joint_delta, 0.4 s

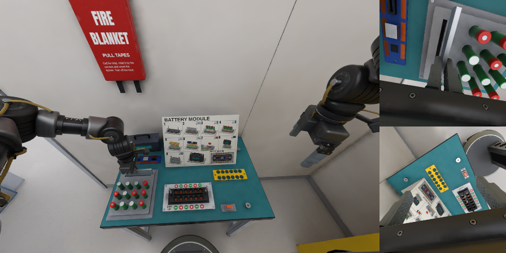R joints 144 54 -126 135 -76 28 -89, 373 -353 375, 0 0 -100, -96 28 0, 110. L joints 90 34 -123 107 -58 -9 71, 466 264 76, 0 0 -100, -100 -2 0, 6. Torso joints 855. Base. Head -2 45. Camera 132 -1 714, 71 -2 -70, -3 -100 0

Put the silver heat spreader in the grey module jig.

R501500501501500501501500 L540404554610440506704494 B500500500
